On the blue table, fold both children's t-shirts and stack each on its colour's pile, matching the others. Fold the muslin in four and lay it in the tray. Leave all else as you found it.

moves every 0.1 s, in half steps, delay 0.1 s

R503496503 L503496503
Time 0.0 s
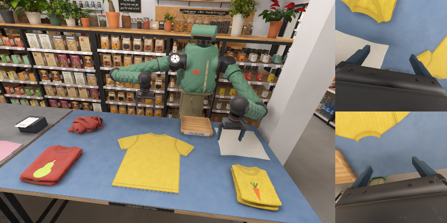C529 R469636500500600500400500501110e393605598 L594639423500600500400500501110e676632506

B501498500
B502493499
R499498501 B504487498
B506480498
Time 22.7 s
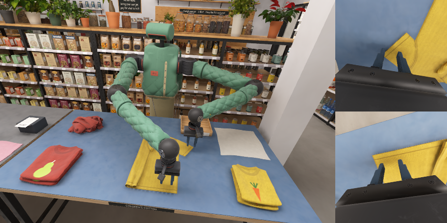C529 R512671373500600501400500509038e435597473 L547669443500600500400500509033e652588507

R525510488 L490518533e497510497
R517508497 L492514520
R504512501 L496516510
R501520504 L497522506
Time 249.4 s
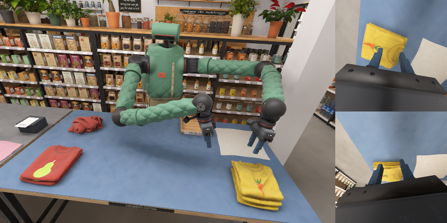C529 R558629401526596490502510600046e437625455 L610629393484598491501510600046e663559516

B496472478
B495459468
B494448460
B494443457
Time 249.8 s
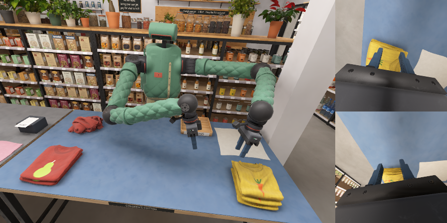C529 R528629396525596488510509599046e404625462 L579629385483598492509509599046e637558501

B493443456
B493446457
B494456463
B495467471
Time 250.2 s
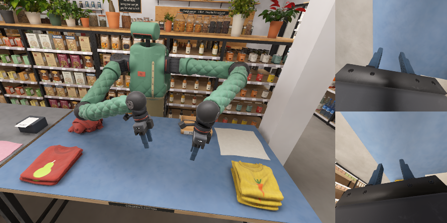C529 R475628395524596485522510597046e367625473 L525627377483598494522510597046e602559485

B497481483
hold
L506496503
hold
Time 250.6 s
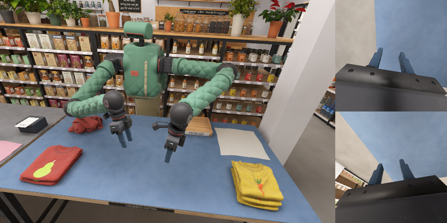C529 R461629395523596484526509596046e358625476 L509629375483598495525509596046e593559482

hold
hold
hold
hold
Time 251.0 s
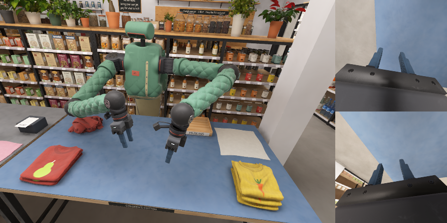C529 R461629395523596484526510596046e357625477 L509629375483598495526510596046e592559481

hold
hold
hold
Re499486496
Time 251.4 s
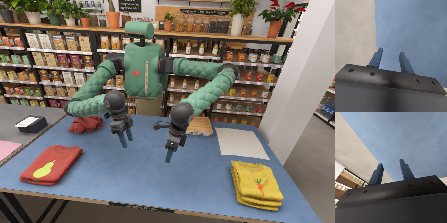C529 R461629395523596484526510596046e358625477 L510629375483598495525510596046e593559482

Re483462492
Re472442489
Re473434487
Re479432487
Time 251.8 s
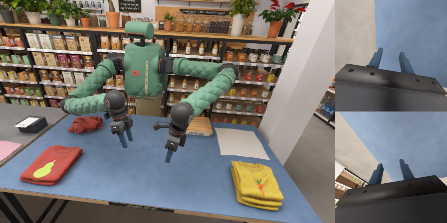C529 R461629395523596484526510596046e353618475 L510629375483598495526510596046e593559482

Re482434490
Re483434492
Re489434492
Re494434492
